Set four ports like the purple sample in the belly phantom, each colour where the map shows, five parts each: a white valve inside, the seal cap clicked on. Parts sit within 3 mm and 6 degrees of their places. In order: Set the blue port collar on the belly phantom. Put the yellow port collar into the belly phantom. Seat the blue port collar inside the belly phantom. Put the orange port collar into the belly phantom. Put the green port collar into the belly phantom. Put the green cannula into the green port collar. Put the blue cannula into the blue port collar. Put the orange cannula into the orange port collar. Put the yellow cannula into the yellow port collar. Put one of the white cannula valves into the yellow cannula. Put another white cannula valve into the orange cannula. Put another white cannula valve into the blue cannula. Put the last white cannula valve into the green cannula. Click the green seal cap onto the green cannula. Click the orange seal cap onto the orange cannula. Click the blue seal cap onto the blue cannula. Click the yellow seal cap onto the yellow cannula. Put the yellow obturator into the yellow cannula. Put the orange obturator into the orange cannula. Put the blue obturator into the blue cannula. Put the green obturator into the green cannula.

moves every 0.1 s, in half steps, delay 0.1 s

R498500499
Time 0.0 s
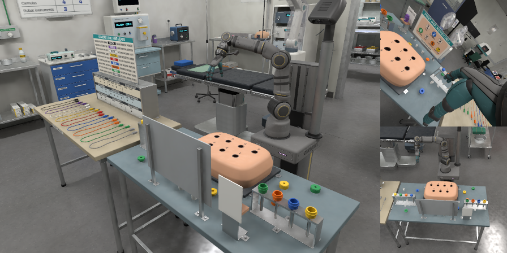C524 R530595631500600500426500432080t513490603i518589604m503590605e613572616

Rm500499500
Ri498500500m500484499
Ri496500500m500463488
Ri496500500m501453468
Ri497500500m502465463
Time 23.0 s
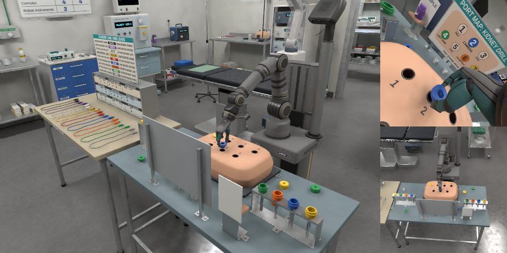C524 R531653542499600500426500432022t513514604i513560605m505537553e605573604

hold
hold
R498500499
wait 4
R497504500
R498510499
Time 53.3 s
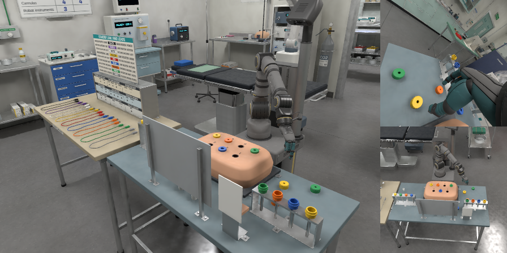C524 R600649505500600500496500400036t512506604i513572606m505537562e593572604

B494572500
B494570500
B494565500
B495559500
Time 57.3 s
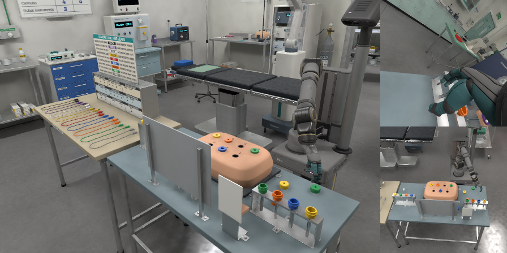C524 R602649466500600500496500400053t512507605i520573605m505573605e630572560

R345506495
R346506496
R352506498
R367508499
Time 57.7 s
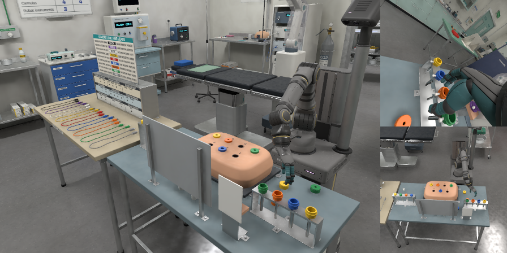C524 R579650466500600500496500400054t512506605i520573605m505573605e624575550

R397514499
R427520498
R458524499
R480522500
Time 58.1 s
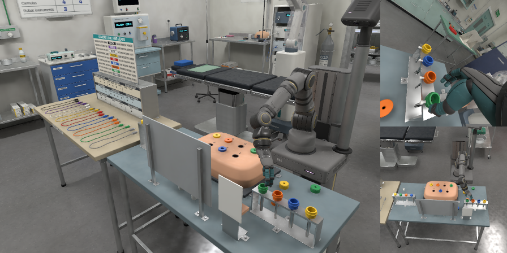C524 R563652465500600500496500400054t512506605i520573605m505573605e615579543

R493518500
R497514500
hold
hold
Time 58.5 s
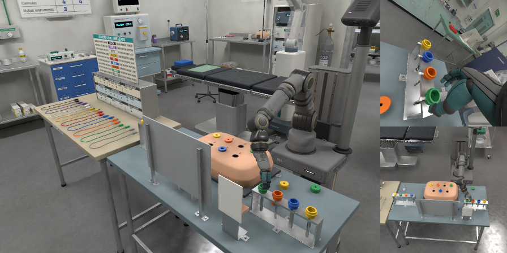C524 R561655465500600500496500400054t512506605i520573605m505573605e614581542

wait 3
R499500502
R499502502t500503500i500497500m500497500
R500512503t500505500i500495500m500495500
R499524504
R499530504t500505500i500495500m500495500
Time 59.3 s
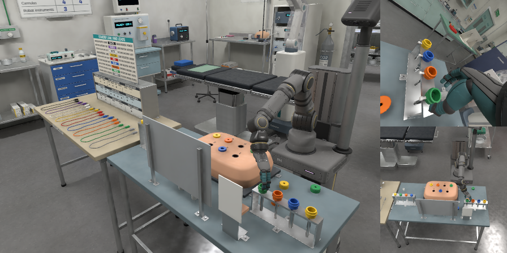C524 R561655466500600500496500400049t513508605i520570605m505570605e613581542

R498528503t500504500i500495500m500495500
R499520502t500504500i500495500m500495500
R500514500t500504500i500495500m500495500
Rt500504500i500495500m500495500
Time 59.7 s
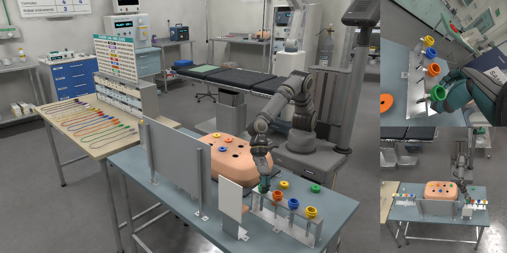C524 R561660466500600500496500400038t513513605i520564605m505564605e612581541

Rt500504500i500495500m500495500
Rt500502500i500499500m500499500
R499500502t501509499i499496499m500497499
Rt501516497i499494499m500494498
Rt501517496i499493498m500493497
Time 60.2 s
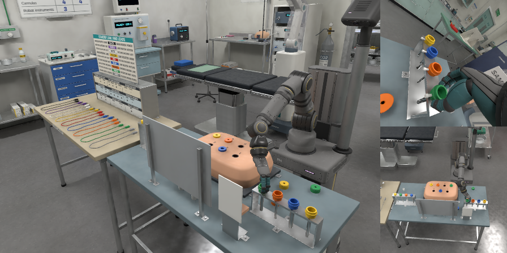C524 R562661466500600500496500400032t513516605i520561605m505561605e612582541

R499494502t501518496i499491498m500491497
R499486502t501517496i499490498
R499466502
R500446500i499491498
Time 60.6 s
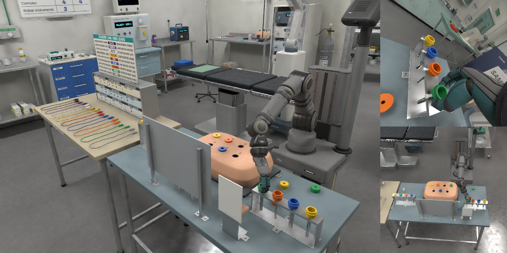C524 R562660466500600500496500400031t513517605i520560605m505561605e612582541

R500412500
R500386500
R499378504
R498388516
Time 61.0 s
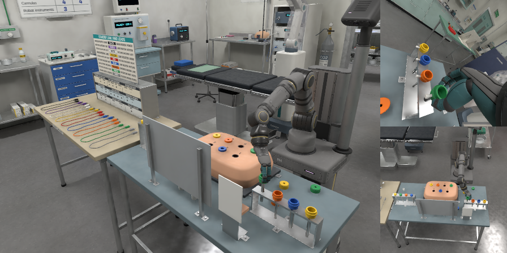C524 R562647466500600500496500400031t513517605i520560605m505561605e615580543

R502416548
R506440586
R510456619
R510464639
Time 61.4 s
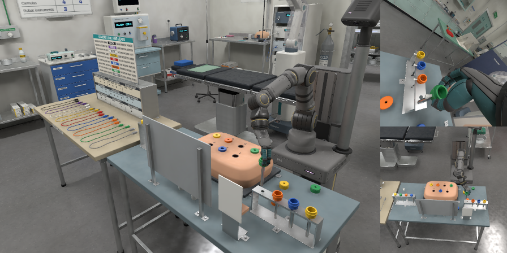C524 R562634473500600500496500400031t513517605i520560605m505560605e618576549

R511468647
R510470651
R512470653
R512472653
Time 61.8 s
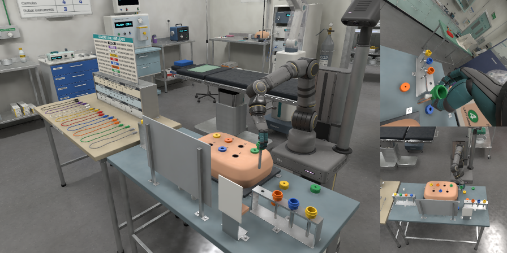C524 R564629495499600499496499400031t513517605i520560605m505560605e626572563

R512472653
R513472651
R512474645e550510564
R511478634
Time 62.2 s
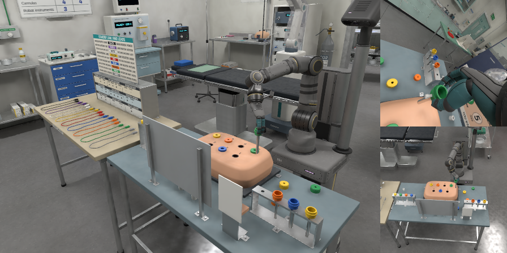C524 R567624518499600499496499400031t513517605i520560605m505560605e635572575

R507490605
R504502575
R501514543
R500520520
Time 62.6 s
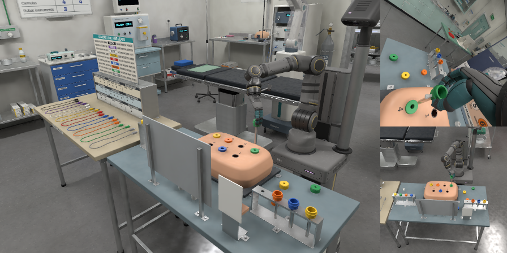C524 R568623534500600499496499400031t513517605i520560605m505560605e641573582

R500518507
R499514502
hold
hold
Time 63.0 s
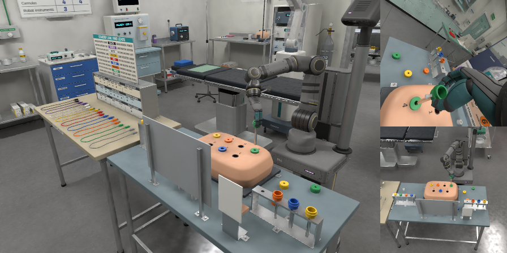C524 R569625536500600500496500400031t513517605i520560605m505560605e642574582

R498502499
R498502499
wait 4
R498504499
R498508496
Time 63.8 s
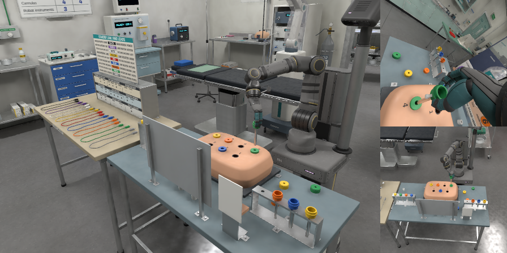C524 R569626536500600500496500400031t513517605i520560605m505560605e642574582

R498512496
R496512495
R496512495
R498514496
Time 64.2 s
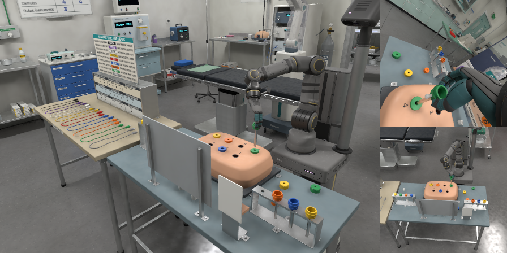C524 R569627536500600500496500400031t513517605i520560605m505560605e642574582

R498514496
R500514497
R498514499
R498514499
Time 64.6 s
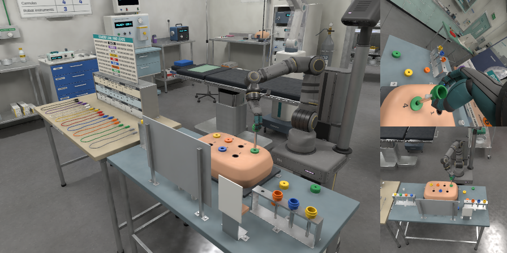C524 R568629535500600500496500400031t513517605i520560605m505560605e641573582

R498514499
R498514499
R498514499
R497514500
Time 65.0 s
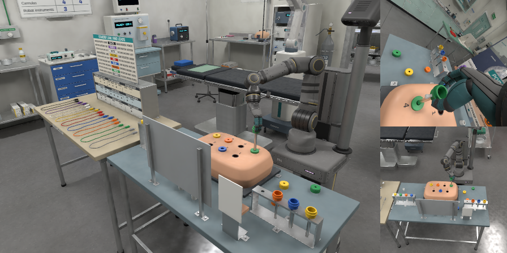C524 R568632535500600500496500400031t513517605i520560605m505560605e641573582

hold
hold
hold
hold
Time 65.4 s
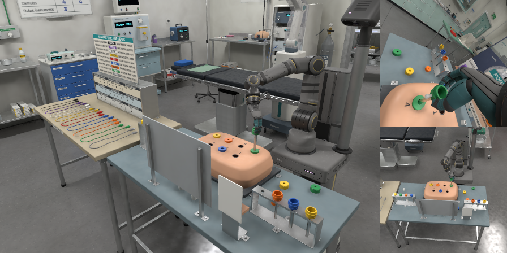C524 R568633535500600500496500400031t513517605i520560605m505560605e640573581

R498510499
R498524499
R498546499500502500500
R497564500
R499576502
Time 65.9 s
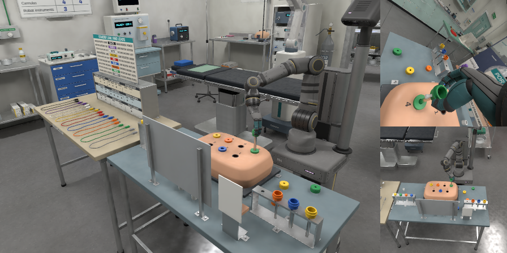C524 R568636535500600500496500400031t513517605i520560605m505560605e640573581

R499582502498502499500
R499574502
R497562500
R497544500
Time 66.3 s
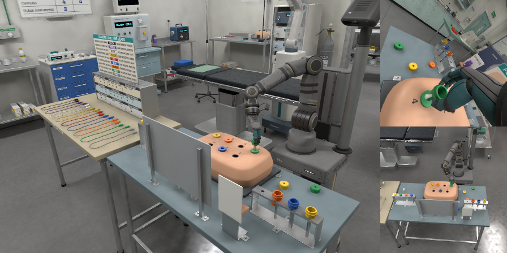C524 R568648535501600499495499400031t513517605i520560605m505560605e637572579

R498530499
hold
R500508500
hold
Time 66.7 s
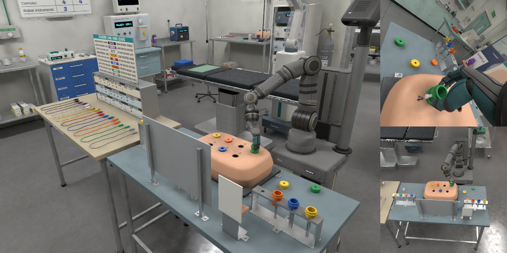C524 R568654535501600499494499400031t513517605i520560605m505560605e634572577

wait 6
Rt500509498i500496499m500496499
Rt500501500i500499500m500499500
R500498500t500499500i500501500m500501500
Rt500499500i500502500m500502500
R500490500t500498500i500502500m500502500
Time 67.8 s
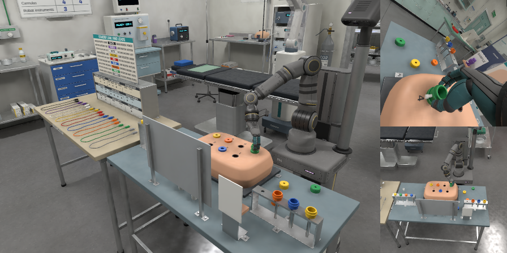C524 R568654535500600499494499400033t512515605i520561605m505561605e634572577

R500480497t500498500i500503500m500503500
R499462492t501492500i500508500m500508500
R503452480500502500500i500510500m500509500
R507456446500504500500t500494500
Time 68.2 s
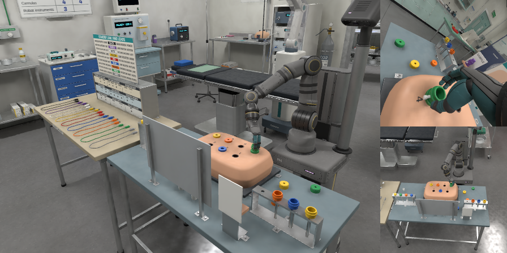C524 R568652535500600499494499400041t512512605i520565605m505566605e635572578

R515472409500506500500
R519488375500508500500
R524498359500510500500
R526504353500512500500
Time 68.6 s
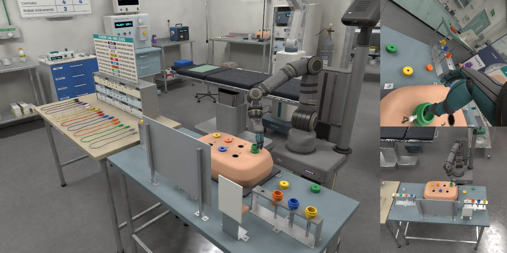C524 R570646524500600499492499400054t513506605i520573605m505572605e636572578

R526506350500512500500
R526508350498514499500
R526508350497514500500
R526508350497514500500
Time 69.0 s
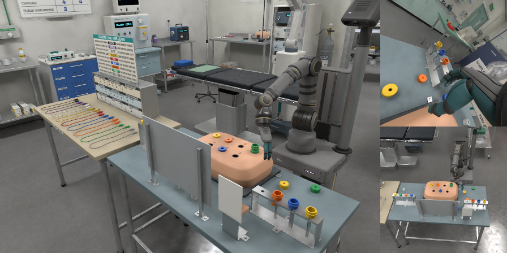C524 R573647502501600500486500401054t512506605i520573605m505572605e632572571

R527508349499512502500
R527508349499512502500
R527508349499512502500
R527508349497512500500
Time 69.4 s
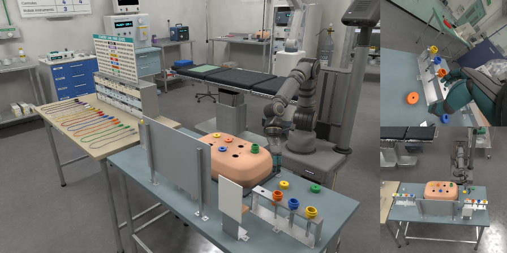C524 R577648479500600501479501402054t512506605i520573605m505572605e627572560

R526508350497512500500
R524510359497512500500
R522512372500510500500
R515516402
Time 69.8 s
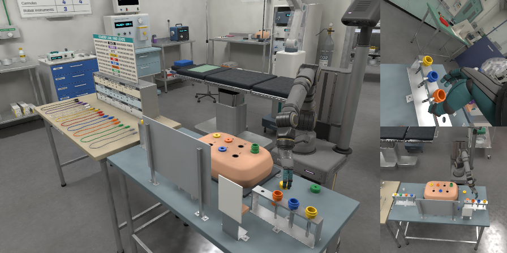C524 R580650456500600500473500404054t512506605i520573605m505572605e623577545

R510522433
R504524464
R502524484
R500518493
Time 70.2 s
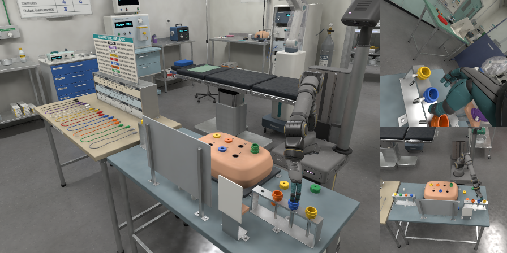C524 R582653444500600501470501405054t512506605i520573605m505572605e622582535

R498514499
hold
hold
hold
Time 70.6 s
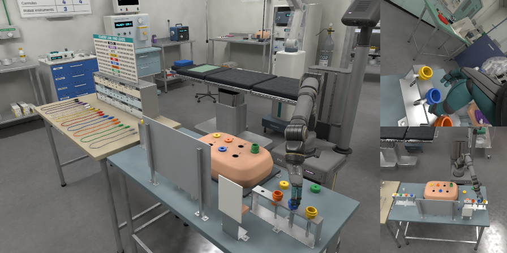C524 R582655443500600501470501405054t512506605i520573605m505572605e622583534

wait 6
R499510504t500505500i500495500m500495500
R499522504
R499528504i500495500m500495500
R498526503t500504500i500495500m500495500
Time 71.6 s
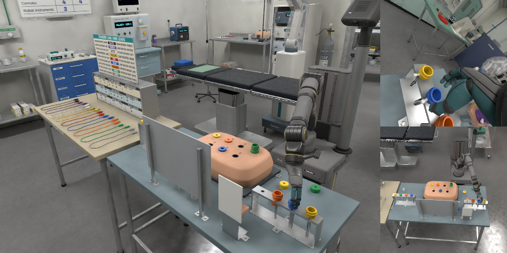C524 R582656443500600500470500405047t513509605i520569605m505569605e621583534

R498518503t500504500i500495500m500495500
R499510502t500504500i500495500m500495500
R499506502t500504500i500495500m500495500
Rt500504500i500494500m500495500
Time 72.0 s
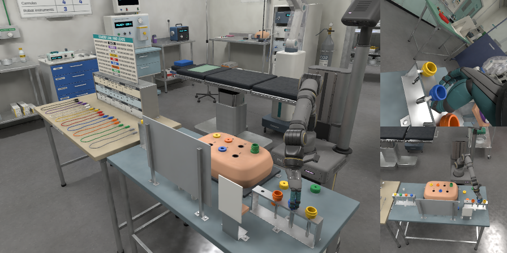C524 R582660443500600501470501405037t513513605i520564605m505563605e621583533

Rt500505500i500494500m500495500
Rt500503499i499498499m500499499
Rt501510498i499496499m500496498
Rt501516496i499493498m500494497
R499494502t501516497m500493498
R500486500t501516496i499491498m500492498
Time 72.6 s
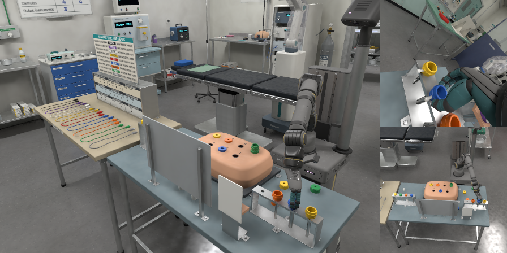C524 R582660443500600501470501405031t513516604i520560605m505560605e621583533

R500468500
R499448502
R499416502t501516497
R496388502
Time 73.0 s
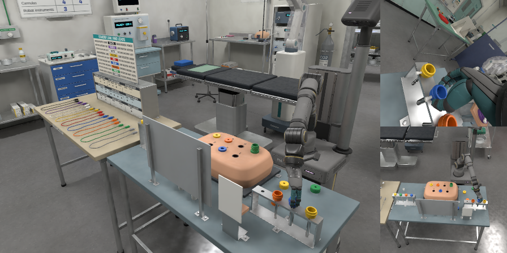C524 R583657443500600500470501405030t513517604i520560605m505560605e621583534

R499368502
R497362508
R483378530
R465402561
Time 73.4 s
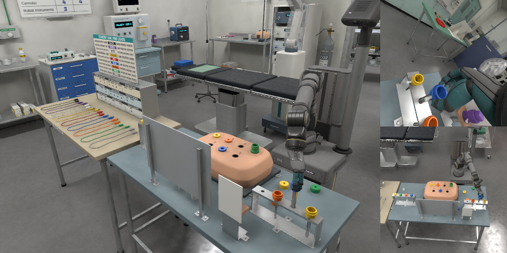C524 R582639443500600500470500405030t513517604i520560605m505560605e623580538

R449432594
R440454615
R434472628
R431482631500500500500
